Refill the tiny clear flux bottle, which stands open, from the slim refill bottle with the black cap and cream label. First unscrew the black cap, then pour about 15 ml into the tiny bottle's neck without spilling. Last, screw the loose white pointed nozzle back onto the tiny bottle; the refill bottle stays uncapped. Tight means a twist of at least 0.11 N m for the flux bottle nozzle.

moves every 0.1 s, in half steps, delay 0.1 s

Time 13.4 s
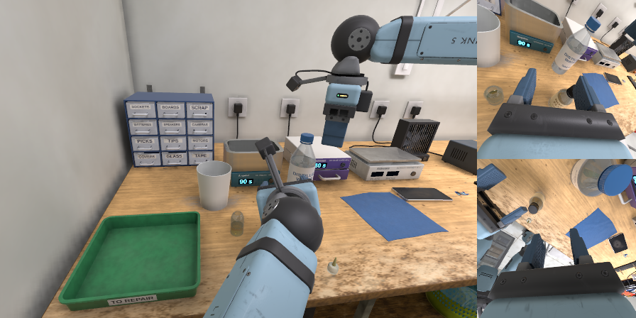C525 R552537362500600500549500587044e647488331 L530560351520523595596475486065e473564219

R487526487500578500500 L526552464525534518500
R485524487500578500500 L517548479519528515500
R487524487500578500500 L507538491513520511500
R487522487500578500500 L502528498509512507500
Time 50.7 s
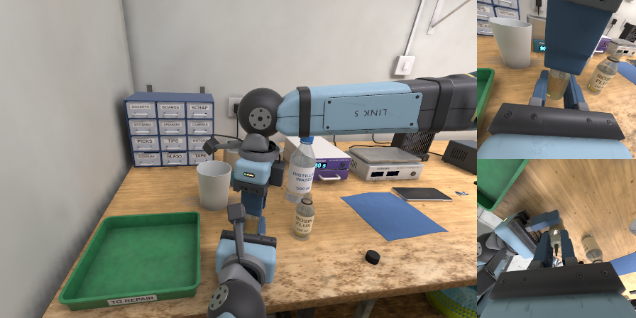C525 R512565340500600500539500592017e609503320 L513575344516500599599500484029e492568199

R500500500500602500500
R500500500500606500500
R500500500500606500500
R500500500500606500500
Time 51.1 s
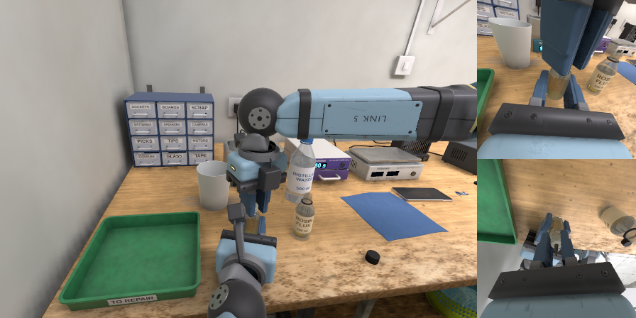C525 R512565340500600500593500538017e609508318 L513575344516500599599500484029e492568199

R500500500500606500500
R500500500500606500500
R498500500500606498500
R500500500500606498500e493526482
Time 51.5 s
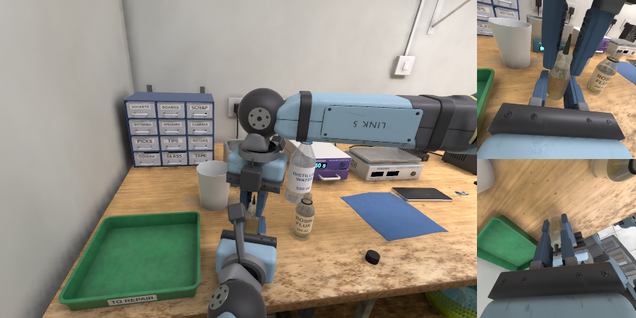C525 R512565340500600500591500458017e609512315 L513575344516500599599500484029e492568199

R500500500500606500500
R500500500500604500500
R500498500500584500500
R498500498500562500500
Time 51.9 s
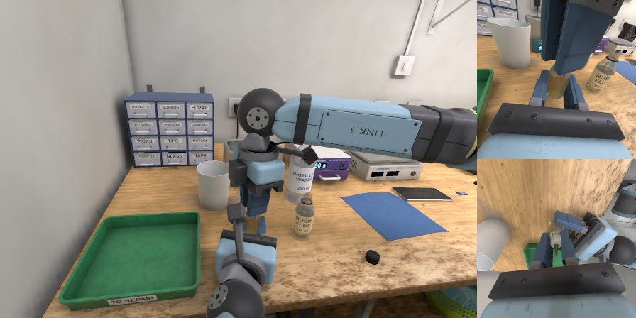C525 R512565341500600500536500407018e608518312 L513575344517500598598501483029e490568199

R500500500500534498500 L498500502500496500505
hold
hold
R502500498498502500500
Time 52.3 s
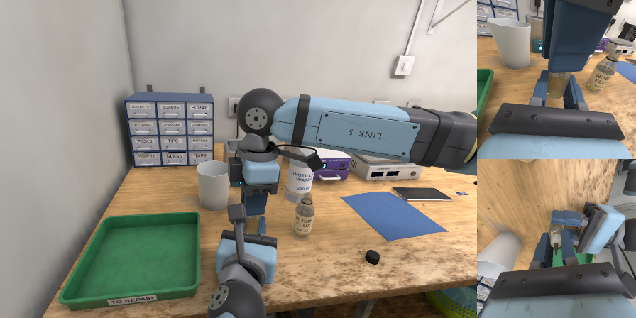C525 R512565341500600500516500401018e607519310 L513575344517500599599501483028e491568199

hold
hold
R500500498500520500500
R500500498500536500500
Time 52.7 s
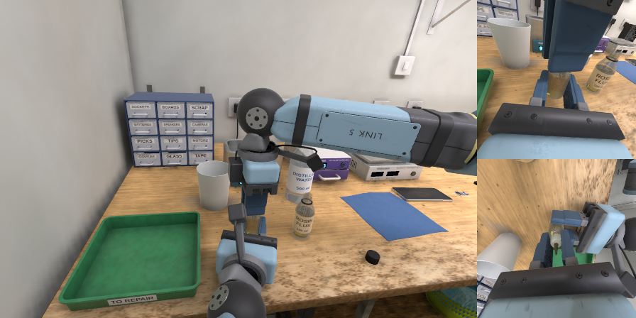C525 R512565341500600500513500401018e608519310 L513575344517500599599501483028e491568199

R502500498500526498500
R502500498
R500500498498502500500 L496500502
hold
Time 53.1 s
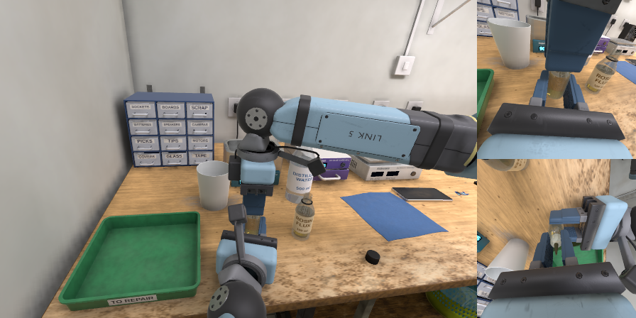C525 R512565341500600501498501400017e607520310 L513575343517500599599501483028e492568199

L498500502500498498525
hold
hold
hold
